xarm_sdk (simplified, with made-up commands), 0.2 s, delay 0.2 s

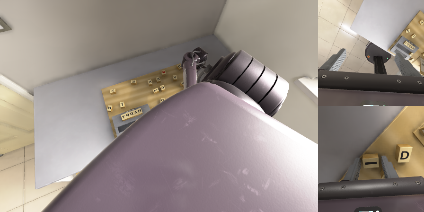R 282 -601 36, 0 1 -100, -33 94 1, 46. L 545 191 542, 0 0 -100, 0 -100 0, 110. Base. Head -50 64. Camera 95 -50 759, 28 -34 -90, -77 -64 0
right.set_servo_cartesian([282.4, -601.3, 35.5, 179.7, 0.1, -160.9])
right.set_gripper_position(355)
left.set_servo_cartesian([545.2, 190.7, 542.0, -179.9, 0.1, 0.0])
left.set_gripper_position(850)
base.move(0.0, 0.0, 0.0)
head.move(-50.3, 63.5)

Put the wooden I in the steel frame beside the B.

right.set_servo_cartesian([282.4, -601.4, 35.7, 179.7, 0.2, -160.9])
right.set_gripper_position(155)
left.set_servo_cartesian([545.2, 190.5, 542.0, -180.0, 0.0, 0.0])
base.move(0.0, 0.1, 0.0)
head.move(-50.1, 63.5)
